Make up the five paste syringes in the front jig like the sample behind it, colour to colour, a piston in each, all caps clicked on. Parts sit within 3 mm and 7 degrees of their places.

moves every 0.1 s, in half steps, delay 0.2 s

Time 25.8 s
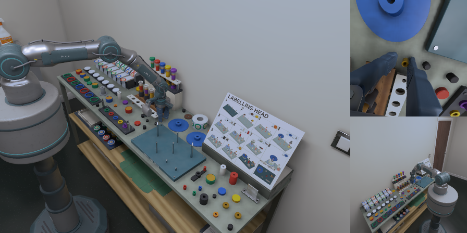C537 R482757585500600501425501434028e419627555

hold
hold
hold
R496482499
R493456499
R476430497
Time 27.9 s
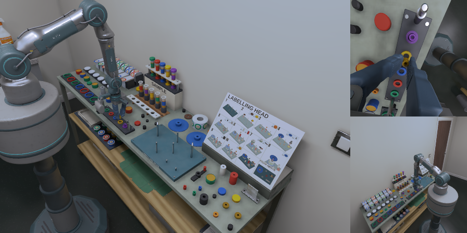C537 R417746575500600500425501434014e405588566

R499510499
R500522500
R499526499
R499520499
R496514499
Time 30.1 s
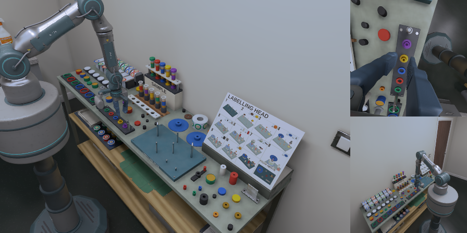C537 R424731564501600501416501446027e405573551

R576500382497538501500
R577508383498540499500
R577510383499540497500
R575512382499540498500
R575512383498540500500
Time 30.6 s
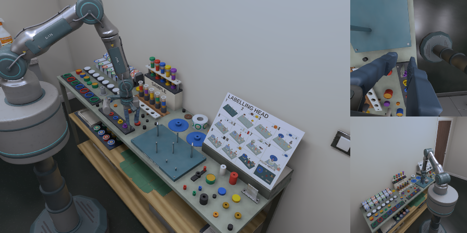C537 R444729534500600501403500476027e415576525

R576512383498538500500
R577512384498536498500
R577512383498534498500
R577512384498532498500
R575512387498528498500
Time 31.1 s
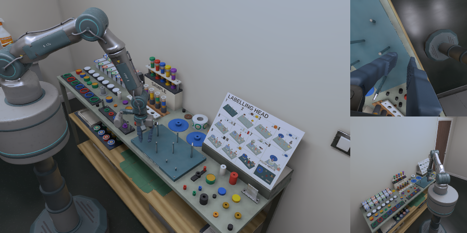C537 R467733500500600501401500514027e420586504

R566510399500522498500
R550506421500516498500
R532504451
R513500481497502499500
hold
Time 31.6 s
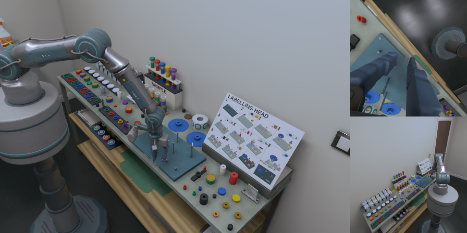C537 R483735476500600501405499532027e422599490

hold
R496498499499500498500
R497498499
hold
B501497500
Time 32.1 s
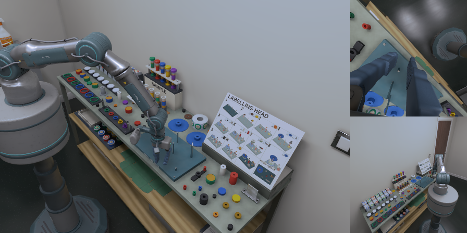C537 R483735476500600500405500532027e422599490

B504489500
B509476500
B513464500
B517455500
B519448500
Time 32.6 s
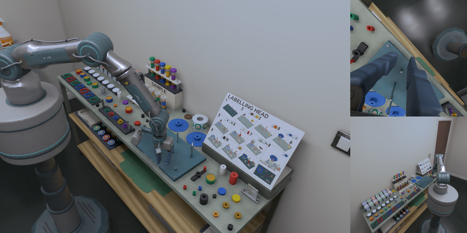C537 R490735473501600500405501532027e431600486

B520444499
B520444499
B520447500
B517453500
B514462500
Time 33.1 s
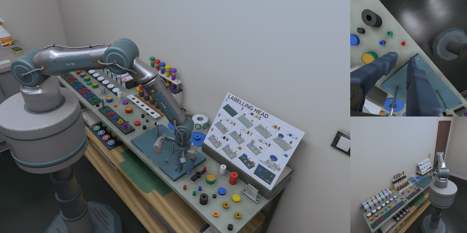C537 R520736458500600500405500532027e459599473

B510472500
B506485500
hold
hold
hold
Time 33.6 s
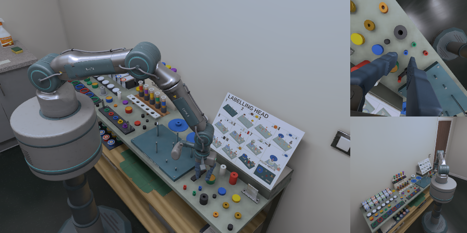C537 R532735453500600500405500532027e471598467

hold
hold
hold
hold
hold
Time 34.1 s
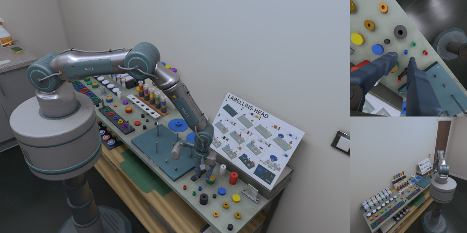C537 R532736453500600500405500532027e471599467

R496510501
R497524503
R497542503
R498550501
R496536499
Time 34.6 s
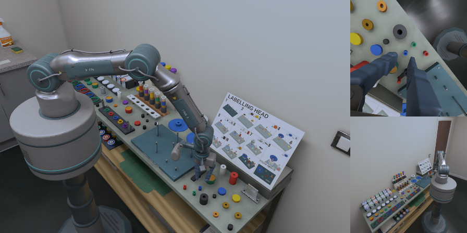C537 R532741453500600500405500532027e472604467

hold
hold
R496496501
R496500501
R498516501
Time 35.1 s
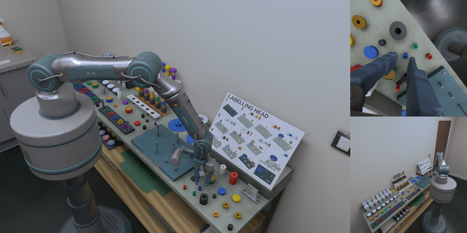C537 R531745453500600500405500532027e472608467

R498532501
R496542499
R497542499
R499530498
R502516499
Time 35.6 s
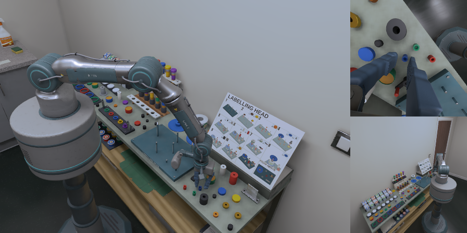C537 R532753453500600500405500532027e473616467

R502504499
hold
hold
R498496501500500500485
hold
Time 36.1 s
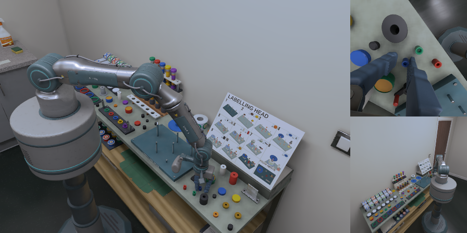C537 R532757453500600500405500532027e474619466

hold
hold
R496490499
R494464502499498498500
R492434507499496498500
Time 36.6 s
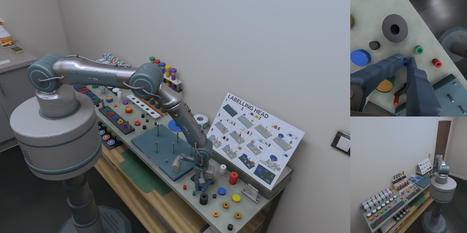C537 R532756453500600500405500532014e474618467

R475406525500492500500
R455394544501488502500
R433404568501484502500
R415428585501482502500
R406452596500482502500
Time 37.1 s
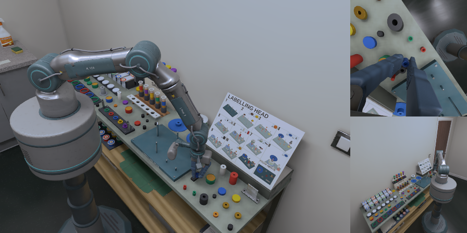C537 R524735462501600500403501524014e469592472

R402470601500480502500
R400484604500478502500
R401490604500478502500
R399490603502478502500
R399490603502476502500
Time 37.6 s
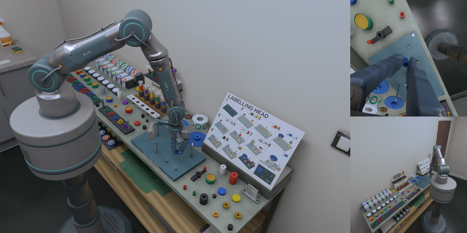C537 R499727489501600499400501505014e463575489

R399490603500474502500
R400492604500474502500
R401492604502474500500
R399492603502474500500
R400490604500474502500
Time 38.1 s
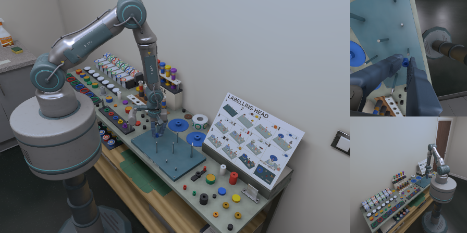C537 R473725516501600500402501482014e456568512

R400490604500474502500
R400492604500476500500
R400492603500476500500
R400492603500476500500
R401492603500476500500
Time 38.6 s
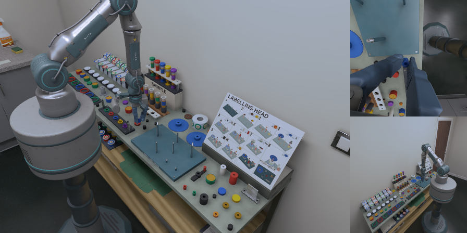C537 R444723547500600500409501458014e440565539

R400496605500478500500
R401502606500480500500
R406518603500480500500
R411538597500482500500
R426568582500484500500
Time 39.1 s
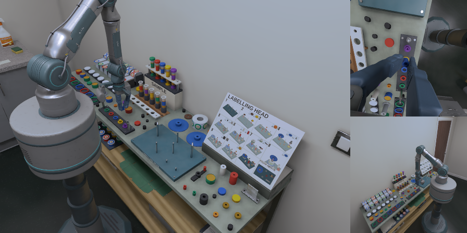C537 R418725573500600500419500442014e416566562

R442592564500486500500
R467592538501490498500
R486574517503494500500
R499540504503496500500
R501512498
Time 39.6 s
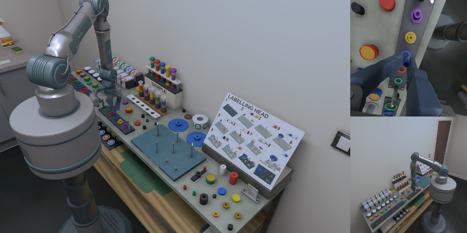C537 R408745585500600500424500435014e405586579

R501500499
hold
hold
hold
hold
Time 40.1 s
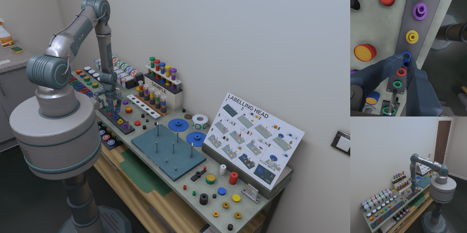C537 R408746586500600500425500434014e406588579

R501498496
R502498494
hold
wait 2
R500510497
R500522497
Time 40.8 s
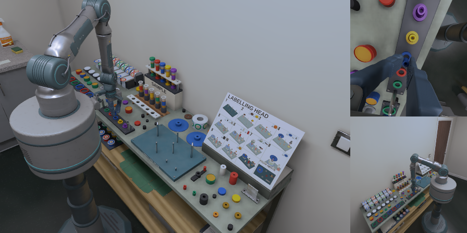C537 R408747585500600500425500434014e406588579

R500524497
R500518497
R500514497
R500512497
R500504497
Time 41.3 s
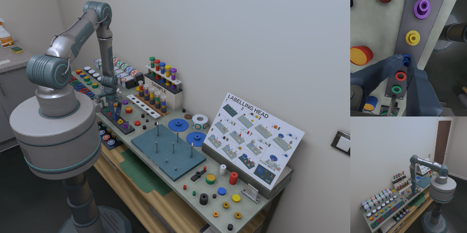C537 R408753585500600500425500434014e407594581

R500496497
hold
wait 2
R500498497500500500513
hold
hold
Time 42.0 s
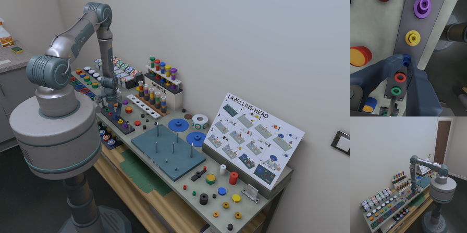C537 R408753585500600500425500434024e407594581

hold
R501482496
R501454493
R513428477
R535416448
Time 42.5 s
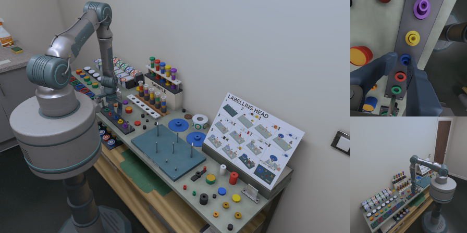C537 R409747585500600501425500434027e406590580

R559424421
R575444404
R582464396
R585480393
R586488389
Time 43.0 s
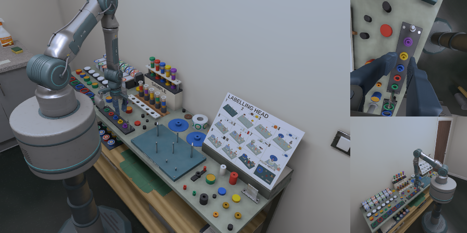C537 R426732562500600501425500434027e423573563

R587494387
R587496387
R586496389
R584496390
R584496390
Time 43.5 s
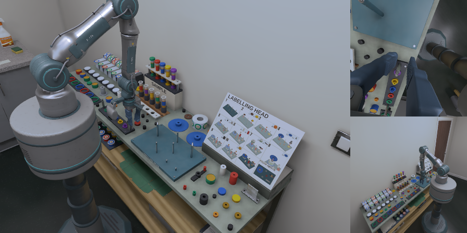C537 R447730536500600501425500434027e448572536

R586496392
R586494392
R586494392
R586494392
R588494393
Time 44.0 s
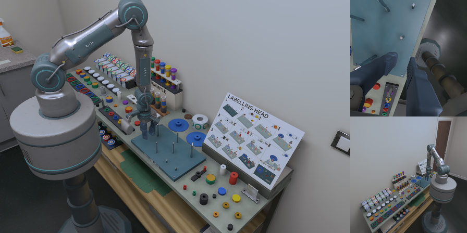C537 R472729504500600500425500434027e460571505

R589494392
R587496390
R586498389
R586502392
R583512392
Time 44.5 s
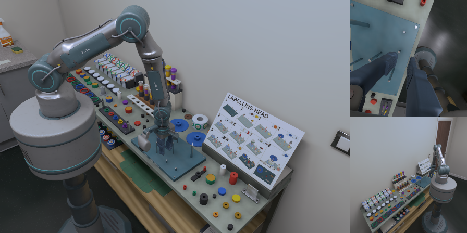C537 R495728475500600501425500434027e463574481

R579530399
R571554408
R553568432
R528570463
R508552488
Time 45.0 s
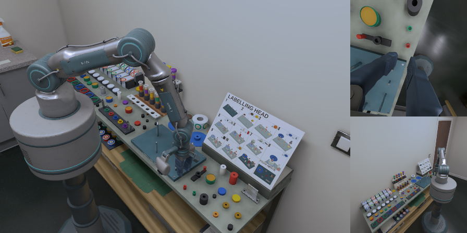C537 R513739453499600501425500434027e468592465

R500524500
hold
hold
hold
hold
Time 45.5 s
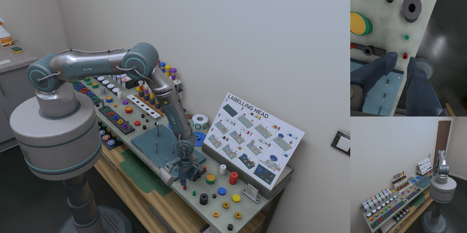C537 R514746451500600500425500434027e469598464

hold
R495498503
hold
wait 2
R497516500
R497534500
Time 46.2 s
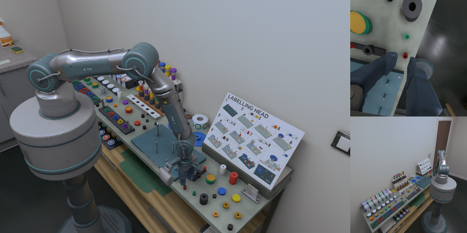C537 R514746452500600500425500434027e469598464

R497544500
R499540501
R499530501
R502516504
hold
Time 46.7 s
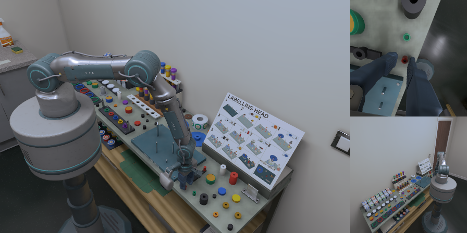C537 R514755452500600500425500434027e471608463

hold
hold
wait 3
R497498500500500500485
hold
hold
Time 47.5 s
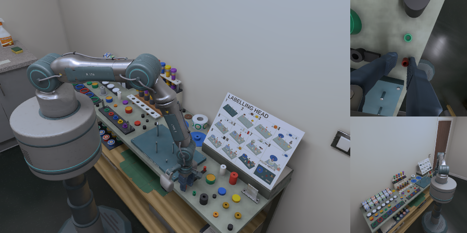C537 R515757452500600500425500434027e472609464

hold
R496480502
R495450503501500499497
R487418515
R469398534
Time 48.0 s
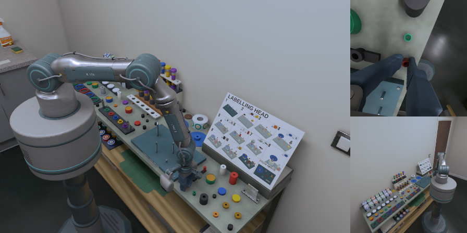C537 R514753453501600500425501434015e471604464

R448400561
R430420585
R418448598
R411468606500500503500
R410484607
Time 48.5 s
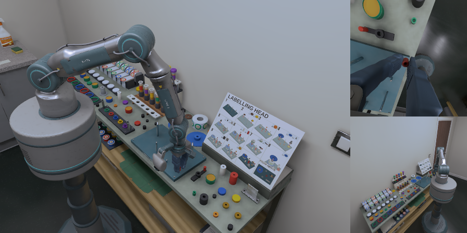C537 R503732467502600500425501434015e464579475

R409492609
R408496611
R408498611
R409498609
R412498606
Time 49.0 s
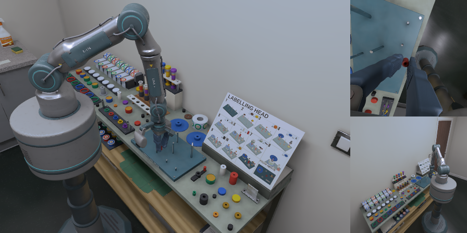C537 R479729496501600500425501434015e461572498

R413496604
R413496607
R412496612
R409496612
R408498611
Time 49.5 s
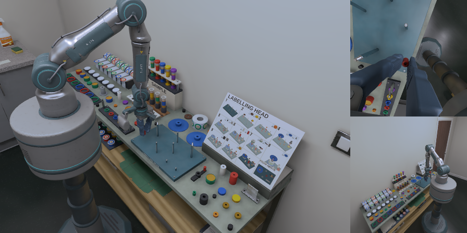C537 R456729524501600500425500434015e452570527

R409498609
R409498609
R409498609
R409498609
R409500609
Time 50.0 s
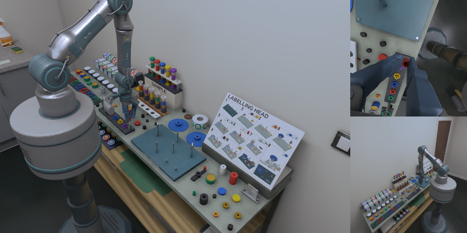C537 R433728554501600500425500434015e429569555

R410506608
R413516607
R418532601
R425554591
R441570570
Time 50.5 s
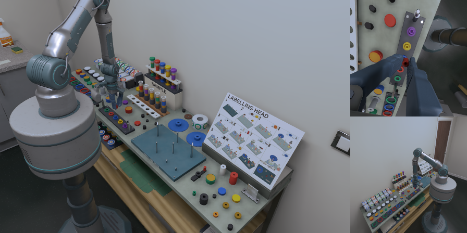C537 R407731586500600500425500434015e403573573

R466572542
R487556518
R496528504
hold
hold
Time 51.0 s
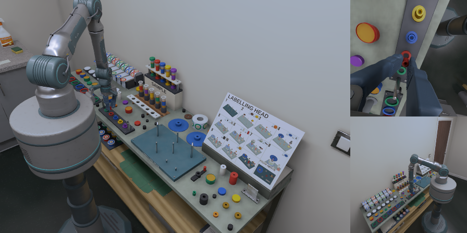C537 R399746596500600500425500434015e396588582

hold
hold
hold
R503498497
R504498496
hold
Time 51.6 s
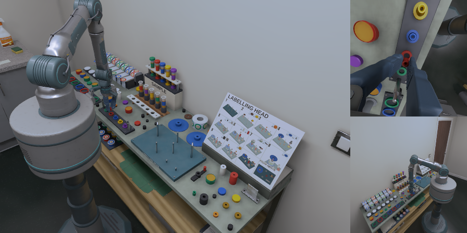C537 R399746596500600501425500434015e396588582

hold
hold
R498510496
R500522494
R501524496
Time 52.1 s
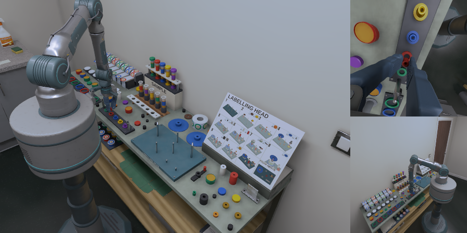C537 R399747596500600501425500434015e396589583

R501518499500500500500
R500516497
R499512499
R499504499
R500496497
